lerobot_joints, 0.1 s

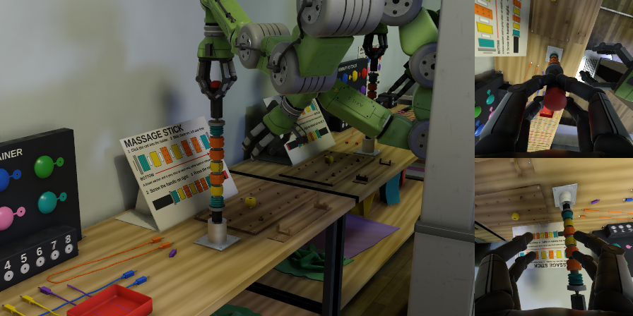R joints -14 -33 18 135 131 103 82, 412 -190 1008, 60 -14 -79, 23 97 0, 62, tips 18 -40 147, 18 39 147, -18 39 147, -18 -39 147. L joints -39 43 44 29 112 157 156, 533 -163 1152, 0 0 -100, -100 -9 0, 1, tips 19 11 145, 18 -6 146, -18 -7 146, -18 7 146. Torso joints 812. Base. Camera -235 1155 1414, 45 -85 -28, -88 -47 0
{"right_j1.pos": -14.3, "right_j2.pos": -33.1, "right_j3.pos": 18.4, "right_j4.pos": 134.6, "right_j5.pos": 131.3, "right_j6.pos": 102.6, "right_j7.pos": 81.6, "right_grip.pos": 49, "right_thumb_x.pos": 18.4, "right_thumb_y.pos": -39.5, "right_thumb_z.pos": 146.6, "right_index_x.pos": 18.4, "right_index_y.pos": 38.8, "right_index_z.pos": 146.8, "right_middle_x.pos": -18.4, "right_middle_y.pos": 38.8, "right_middle_z.pos": 146.8, "right_ring_x.pos": -18.4, "right_ring_y.pos": -38.8, "right_ring_z.pos": 146.8, "left_j1.pos": -38.5, "left_j2.pos": 43.2, "left_j3.pos": 43.8, "left_j4.pos": 29.2, "left_j5.pos": 112.2, "left_j6.pos": 157.0, "left_j7.pos": 156.1, "left_grip.pos": 0, "left_thumb_x.pos": 18.9, "left_thumb_y.pos": 10.7, "left_thumb_z.pos": 145.1, "left_index_x.pos": 18.4, "left_index_y.pos": -5.9, "left_index_z.pos": 145.9, "left_middle_x.pos": -18.4, "left_middle_y.pos": -6.6, "left_middle_z.pos": 146.1, "left_ring_x.pos": -18.4, "left_ring_y.pos": 6.6, "left_ring_z.pos": 145.9, "t1.pos": 812.1, "forward.pos": 0.0, "left.pos": 0.0, "turn_left.pos": 0.0}

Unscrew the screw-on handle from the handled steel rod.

{"right_j1.pos": -14.4, "right_j2.pos": -33.2, "right_j3.pos": 18.4, "right_j4.pos": 134.7, "right_j5.pos": 131.2, "right_j6.pos": 102.6, "right_j7.pos": 81.7, "right_grip.pos": 50, "right_thumb_x.pos": 18.4, "right_thumb_y.pos": -39.2, "right_thumb_z.pos": 146.7, "right_index_x.pos": 18.4, "right_index_y.pos": 39.2, "right_index_z.pos": 146.8, "right_middle_x.pos": -18.4, "right_middle_y.pos": 39.2, "right_middle_z.pos": 146.8, "right_ring_x.pos": -18.4, "right_ring_y.pos": -39.2, "right_ring_z.pos": 146.8, "left_j1.pos": -38.6, "left_j2.pos": 43.1, "left_j3.pos": 44.8, "left_j4.pos": 28.5, "left_j5.pos": 112.3, "left_j6.pos": 157.0, "left_j7.pos": 154.1, "left_grip.pos": 1, "left_thumb_x.pos": 18.8, "left_thumb_y.pos": 11.7, "left_thumb_z.pos": 145.1, "left_index_x.pos": 18.4, "left_index_y.pos": -6.7, "left_index_z.pos": 145.8, "left_middle_x.pos": -18.4, "left_middle_y.pos": -7.6, "left_middle_z.pos": 146.1, "left_ring_x.pos": -18.4, "left_ring_y.pos": 7.7, "left_ring_z.pos": 145.9, "t1.pos": 812.2, "forward.pos": 0.0, "left.pos": 0.0, "turn_left.pos": 0.0}
